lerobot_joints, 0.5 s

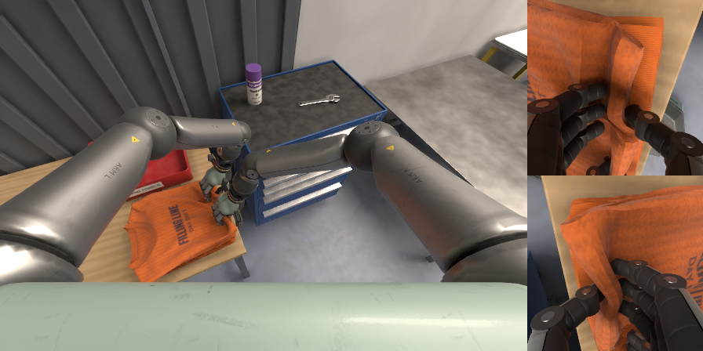R joints 71 1 -117 75 -36 2 49, 425 154 887, -12 43 -89, -40 80 44, 5, tips 0 -15 145, 23 5 147, 0 8 148, -23 3 147. L joints 77 1 -132 51 -75 12 -99, 522 201 888, -22 38 -90, 40 -81 -44, 19, tips 0 19 145, 23 -17 147, 0 -18 146, -23 -17 147. Torso joints 928. Base. Head 0 57. Camera 126 1 1640, 54 0 -84, 0 -100 0
{"right_j1.pos": 71.1, "right_j2.pos": 0.7, "right_j3.pos": -117.3, "right_j4.pos": 75.1, "right_j5.pos": -36.0, "right_j6.pos": 1.9, "right_j7.pos": 48.5, "right_grip.pos": 4, "right_thumb_x.pos": 0.0, "right_thumb_y.pos": -14.8, "right_thumb_z.pos": 145.3, "right_index_x.pos": 23.0, "right_index_y.pos": 4.8, "right_index_z.pos": 146.7, "right_middle_x.pos": 0.0, "right_middle_y.pos": 8.2, "right_middle_z.pos": 148.2, "right_ring_x.pos": -23.0, "right_ring_y.pos": 3.2, "right_ring_z.pos": 147.0, "left_j1.pos": 76.7, "left_j2.pos": 1.0, "left_j3.pos": -131.7, "left_j4.pos": 50.6, "left_j5.pos": -74.6, "left_j6.pos": 12.3, "left_j7.pos": -99.4, "left_grip.pos": 15, "left_thumb_x.pos": 0.0, "left_thumb_y.pos": 19.0, "left_thumb_z.pos": 144.9, "left_index_x.pos": 23.0, "left_index_y.pos": -17.2, "left_index_z.pos": 146.6, "left_middle_x.pos": 0.0, "left_middle_y.pos": -17.6, "left_middle_z.pos": 146.3, "left_ring_x.pos": -23.0, "left_ring_y.pos": -17.3, "left_ring_z.pos": 146.7, "t1.pos": 927.7, "forward.pos": 0.0, "left.pos": 0.0, "turn_left.pos": 0.0, "pan.pos": 0.0, "tilt.pos": 57.3}

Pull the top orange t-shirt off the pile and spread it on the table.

{"right_j1.pos": 71.0, "right_j2.pos": 0.6, "right_j3.pos": -117.3, "right_j4.pos": 75.0, "right_j5.pos": -36.0, "right_j6.pos": 1.9, "right_j7.pos": 48.5, "right_grip.pos": 0, "right_thumb_x.pos": 0.0, "right_thumb_y.pos": 6.4, "right_thumb_z.pos": 135.5, "right_index_x.pos": 23.0, "right_index_y.pos": -5.1, "right_index_z.pos": 142.1, "right_middle_x.pos": 0.0, "right_middle_y.pos": -6.3, "right_middle_z.pos": 141.9, "right_ring_x.pos": -23.0, "right_ring_y.pos": -8.1, "right_ring_z.pos": 141.6, "left_j1.pos": 76.4, "left_j2.pos": 0.5, "left_j3.pos": -132.0, "left_j4.pos": 49.5, "left_j5.pos": -74.5, "left_j6.pos": 12.7, "left_j7.pos": -99.9, "left_grip.pos": 0, "left_thumb_x.pos": 0.0, "left_thumb_y.pos": 10.2, "left_thumb_z.pos": 145.0, "left_index_x.pos": 23.0, "left_index_y.pos": -7.3, "left_index_z.pos": 146.8, "left_middle_x.pos": 0.0, "left_middle_y.pos": -10.2, "left_middle_z.pos": 146.4, "left_ring_x.pos": -23.0, "left_ring_y.pos": -7.8, "left_ring_z.pos": 146.8, "t1.pos": 927.6, "forward.pos": 0.0, "left.pos": 0.1, "turn_left.pos": 0.0, "pan.pos": 0.0, "tilt.pos": 57.3}
